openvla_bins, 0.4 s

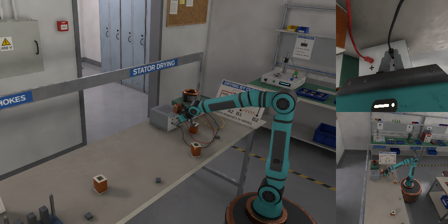R 63 84 2005, -54 49 69, -66 27 -71, 12. Base. Camera 949, 6 -91 -40

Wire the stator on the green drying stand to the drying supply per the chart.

119 124 135 128 128 128 0 128 128 128
